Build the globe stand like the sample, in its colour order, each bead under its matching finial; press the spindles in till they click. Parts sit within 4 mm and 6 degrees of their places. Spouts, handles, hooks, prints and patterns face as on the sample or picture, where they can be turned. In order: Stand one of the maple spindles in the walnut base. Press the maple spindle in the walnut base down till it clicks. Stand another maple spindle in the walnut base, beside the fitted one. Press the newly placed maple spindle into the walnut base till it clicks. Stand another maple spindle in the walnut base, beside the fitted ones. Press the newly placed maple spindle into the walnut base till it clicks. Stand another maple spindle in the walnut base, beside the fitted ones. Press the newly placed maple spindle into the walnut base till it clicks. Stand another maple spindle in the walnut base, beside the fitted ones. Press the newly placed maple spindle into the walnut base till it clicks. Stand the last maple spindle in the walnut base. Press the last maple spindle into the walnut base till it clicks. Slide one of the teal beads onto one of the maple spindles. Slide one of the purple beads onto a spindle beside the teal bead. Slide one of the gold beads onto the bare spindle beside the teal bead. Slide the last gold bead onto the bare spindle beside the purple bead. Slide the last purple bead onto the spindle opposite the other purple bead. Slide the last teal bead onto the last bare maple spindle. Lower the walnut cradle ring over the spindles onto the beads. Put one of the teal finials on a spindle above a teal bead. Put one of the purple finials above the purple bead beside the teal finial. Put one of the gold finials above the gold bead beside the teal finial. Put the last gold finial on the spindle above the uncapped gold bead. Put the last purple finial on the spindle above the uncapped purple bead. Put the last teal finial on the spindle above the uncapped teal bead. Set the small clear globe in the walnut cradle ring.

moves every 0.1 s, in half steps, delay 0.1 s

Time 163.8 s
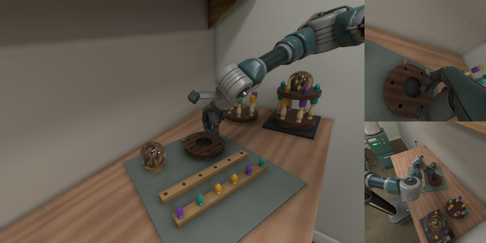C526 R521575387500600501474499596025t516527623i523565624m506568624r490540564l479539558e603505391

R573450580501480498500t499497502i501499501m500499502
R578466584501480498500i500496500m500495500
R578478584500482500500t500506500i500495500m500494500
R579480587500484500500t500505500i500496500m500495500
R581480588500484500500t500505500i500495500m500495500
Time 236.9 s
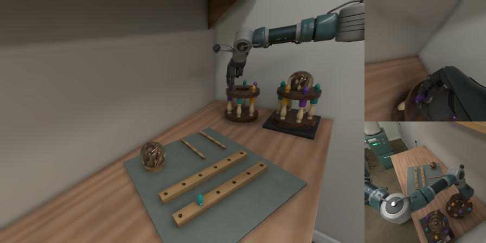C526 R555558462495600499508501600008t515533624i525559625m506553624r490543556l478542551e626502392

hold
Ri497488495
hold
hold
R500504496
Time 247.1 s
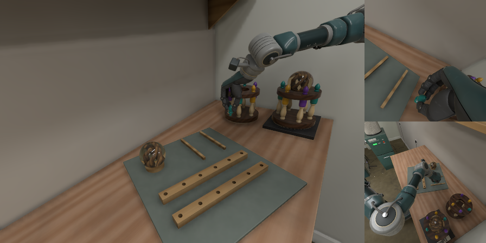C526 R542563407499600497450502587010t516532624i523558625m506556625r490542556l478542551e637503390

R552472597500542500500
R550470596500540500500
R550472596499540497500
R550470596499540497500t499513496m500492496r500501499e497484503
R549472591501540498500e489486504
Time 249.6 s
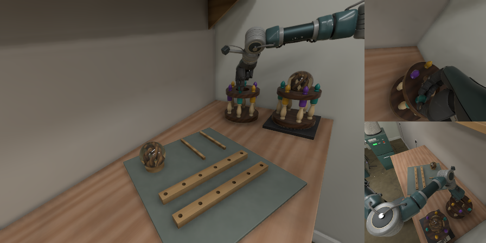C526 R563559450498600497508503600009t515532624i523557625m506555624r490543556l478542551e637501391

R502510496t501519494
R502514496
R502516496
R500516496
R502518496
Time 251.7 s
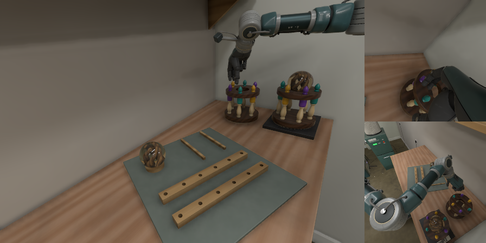C526 R551548440499600497499503600065t515506624i523586626m506586625r490541562l479539557e632499392

R409524425500478500500t500487498i500514498m500515500r500500502
R411526426500480500500t500493499m500509500r500500502
R411524426502480501500
R411524426502478501500e435508499
R409524425502478501500
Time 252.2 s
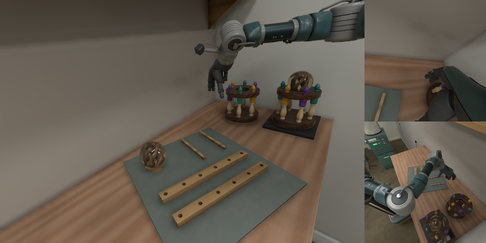C526 R528554422500600498480502598096t515487623i523606624m506606625r490541565l478539559e617502393

R409524425500478500500
R411526426500478500500
R410524428502478501500
R410524428502480501500
R411524426502480501500
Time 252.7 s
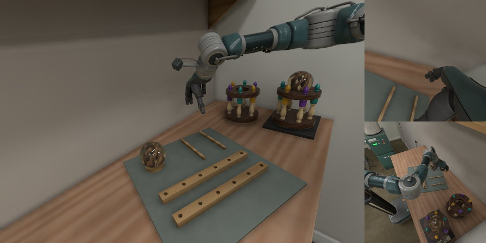C526 R505561404500600499462501592096t515487623i523606624m506606625r490541565l478539559e598505390

R411524426502478501500
R411524426500478500500
R411524426500478500500
R413524427501480503500
R417522431501480503500
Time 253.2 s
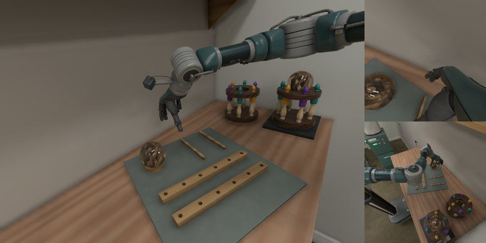C526 R483567386501600499446501584096t515487623i523606624m506606625r490541565l478539559e578509382

R431518444502484501500
R451512458502488501500
R474506475
hold
hold
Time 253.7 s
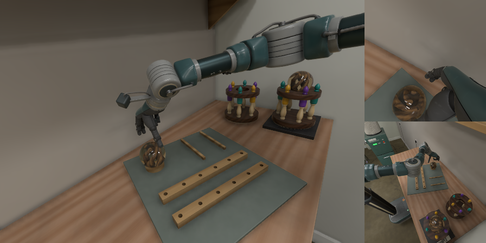C526 R467571374501600500436500576096t515487623i523606624m506606625r490541565l478539559e565511373

hold
R501500498
R501510498
R502530501
R502546501
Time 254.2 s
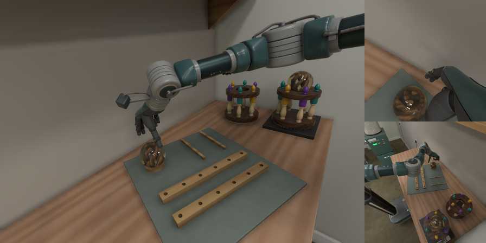C526 R467572374500600500436500577096t515487623i523606624m506606625r490541565l478539559e565511373

R502552501
R501550498
R501548498
R499534497
R502518496
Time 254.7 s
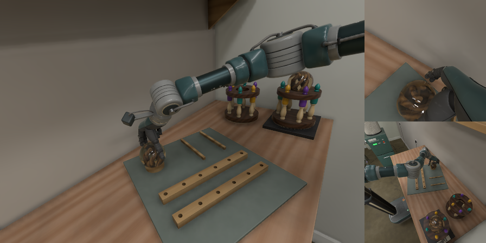C526 R467584375500600500436500577096t515487623i523606624m506606625r490541565l478539559e564517370

hold
hold
R501498498
Rt500505502i500493502m500497500
Rt500507502i500490502m500495500
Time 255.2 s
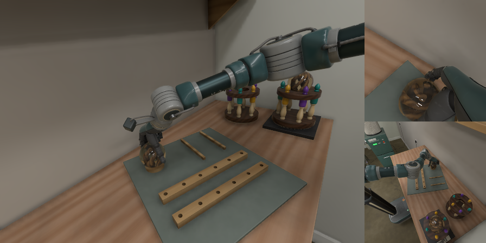C526 R467587375500600500436500577096t515488623i523606624m506606625r490541565l478539559e564518370

Rt500506501i500492501m500495500
Rt500505500i500496500m500495500
Rt500504500i500502500m500495500
Rt500499500m500495500
Rt500499500m500495500
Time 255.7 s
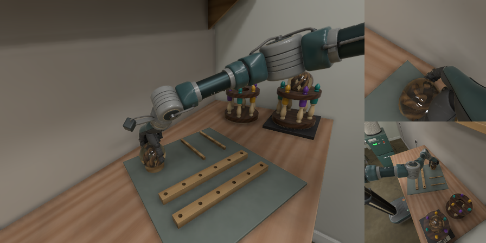C526 R467587375500600500436500577088t515496624i523599625m506598625r490541565l478539559e564518370

Rt500502500m500499500
Rt500512501i500495501m500496500r500500499l500500499
Rt500521501i500490501m500492500r500500497l500500497
Rt501525501i500488502m500488500l501500497
Rm500487500r500500497
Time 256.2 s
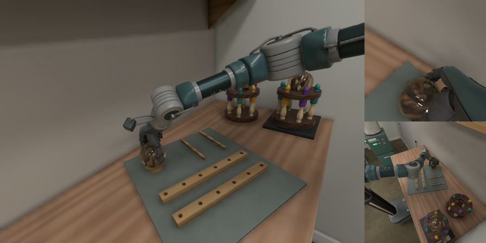C526 R467586375500600500436500577084t515498624i524597626m506597625r490541563l478540557e564518370

Rt501525500i499488501m500486499r500500497l501501498
Rl501501498
Ri499489501r500500497l500500498
Rl500500498
R503490499m500488500r500501497l500500498
R504474500
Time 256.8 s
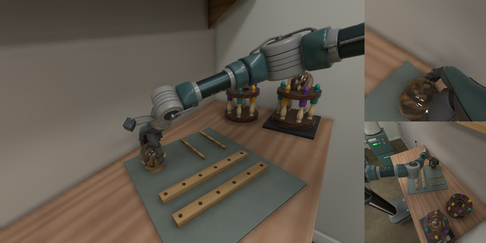C526 R467587375500600500436500577083t515498624i524596626m506596625r490541559l479540554e564518370

R518460513500502500500l500501498
R540452532500506500500m500487499r499501499
R564452552500512500500
R577452562500514500500
R582454566500516500500r500501499l500501500
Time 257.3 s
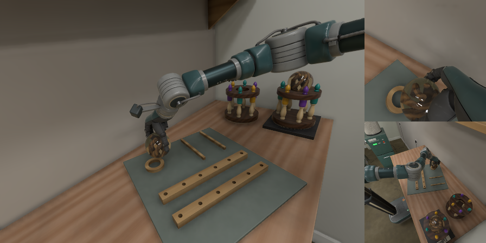C526 R474579381500600500439500579083t515498624i524597626m506596625r490542557l478541551e571514377

R584456567500516500500
R584454567500516500500
R584454567500514500500
R585456568500514500500
R585456568500516500500
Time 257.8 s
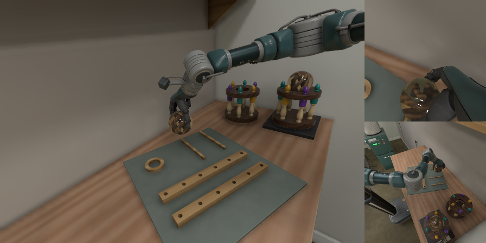C526 R495568399500600500450500587083t515498624i524597626m506596625r490543556l478542551e590508388

R584454567501516498500
R584456567501516498500
R584454567500514500500
R585456568500514500500
R584454567500516500500
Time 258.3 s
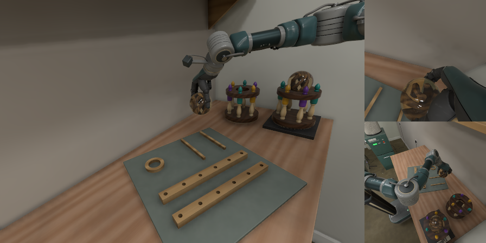C526 R516558417500600500462500593083t515498624i524597626m506596625r490543556l478542551e610502392

R584454567500516500500
R584454567501516498500
R585456568501516498500
R584454567502516501500
R584454567502516501500
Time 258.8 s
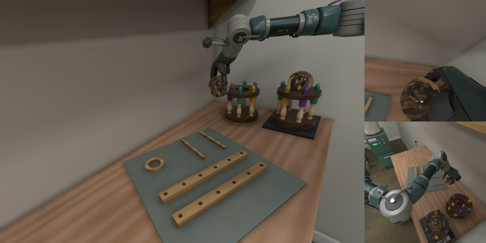C526 R537548435500600500475500597083t515498624i524597626m506596625r490543556l478542551e626498393

R584456567500514500500
R584456567501516498500
R583464564501516498500
R580476561502520501500t502525500i498488501
R570504554502516501500
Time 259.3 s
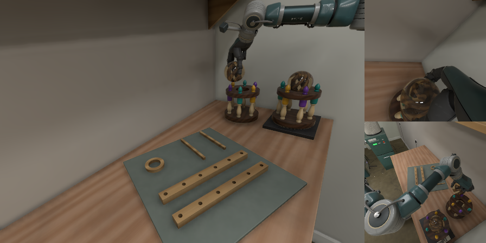C526 R558538453500600500489500599083t515498624i524597626m506596625r490543556l478542551e636496391

R555538543
R537560526
R519562511
R506542501
R500518496t500525501
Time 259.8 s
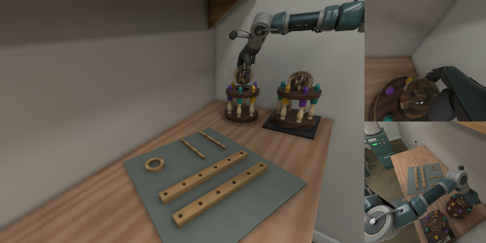C526 R570548463500600500496500600083t516498624i523597626m506596625r490543556l478542551e641498390

hold
hold
hold
hold
Rt499525500
hold
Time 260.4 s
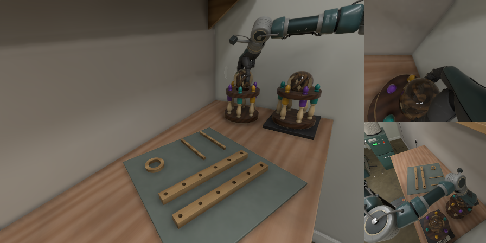C526 R570551463500600500495500600083t516498625i523597626m506596625r490543556l478542551e641499390

R500494496
hold
hold
R500506496
R500516496
R502520496
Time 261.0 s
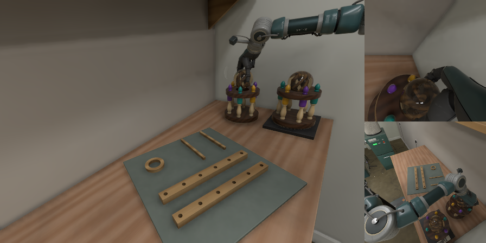C526 R570552463500600500495499600083t515498625i523597626m506596625r490543556l478542551e641499390

R502514496
R500510496
R500506496
hold
hold
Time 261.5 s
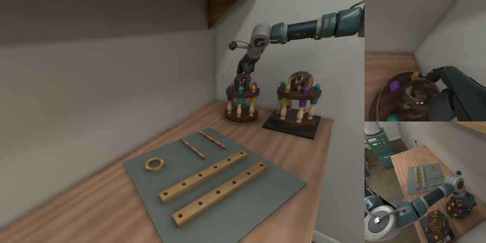C526 R570556463500600501495499600083t515498625i523597626m506596625r490543556l478542551e640500390

hold
hold
hold
R502498496
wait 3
R502500496t499522501i500490502m501489500
Rt499510501i500495501m501495500
Rt500499500i499500500m499500500
R502500496t500499500i499501500m499501500
Rt500499500i499502500m500502500
Rt500499500i500502500m500502500
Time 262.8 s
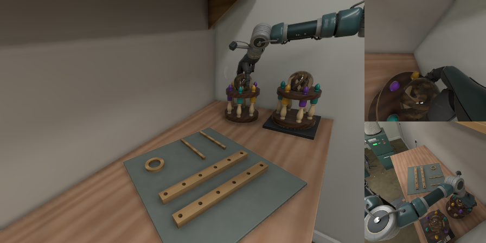C526 R570556463500600501495499600087t515496624i523598626m505597625r490543556l478542551e640500390

Rt500497500i500503500m500504500
Rt500493499i500506499m500508500r500499502l501498503
Rr500498506l500499503
Ri501503499r500499504l500499504
Rm501501500l500499502
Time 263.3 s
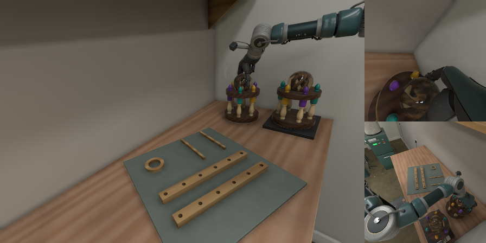C526 R570556463500600500495500600096t515489623i523604625m506605625r490542559l478541553e640500390

Rr500500502l501498504
Rl501499504
Rr500500502
Rr500500502
R500488496r500500502l500500501
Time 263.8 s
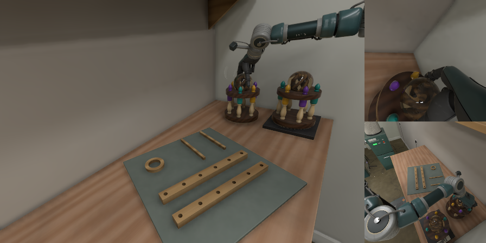C526 R570556463500600500495499600096t515488623i524606624m507606625r490541563l479539559e640500390

R500472496r500500502
R502456496
R502448496r500499501
R501434494r500499501
R501420489
